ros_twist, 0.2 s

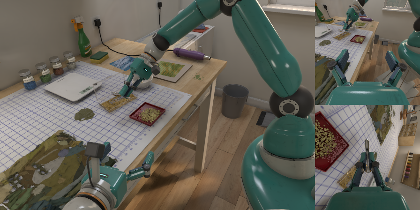R 518 -456 91, 68 41 -60, 63 7 77, 6. L 531 -131 143, -49 -85 -18, -87 50 0, 96. Camera 523 220 527, -14 -79 -60, -98 21 -4

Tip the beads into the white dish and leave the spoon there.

right_twist: {linear: {x: 0.044, y: 0.015, z: -0.115}, angular: {x: -0.17, y: -0.11, z: 0.01}}
right_gripper: {position: 0.000}
left_twist: {linear: {x: 0.000, y: 0.000, z: 0.000}, angular: {x: 0.00, y: 0.00, z: 0.00}}
left_gripper: {position: 0.096}
